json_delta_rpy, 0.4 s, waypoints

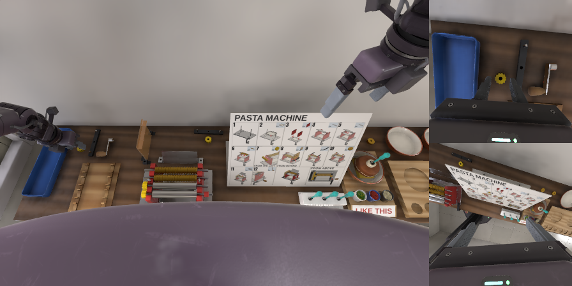R 377 -276 438, 0 0 -100, 34 -94 0, 110. L 474 545 35, 17 0 -99, -1 -100 0, 40. Base. Head 0 63. Camera 119 1 767, 45 0 -89, 0 -100 0

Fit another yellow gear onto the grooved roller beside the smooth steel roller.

{"right": {"position": {"x": -0.4, "y": 0.1, "z": 0.1}, "rotation": {"roll": 0.2, "pitch": -0.1, "yaw": 0.2}}, "left": {"position": {"x": 3.5, "y": 0.4, "z": -18.9}, "rotation": {"roll": 0.1, "pitch": -0.1, "yaw": 0.0}}, "base": {"forward": -0.1, "left": -0.2, "turn_left": 0.0}}
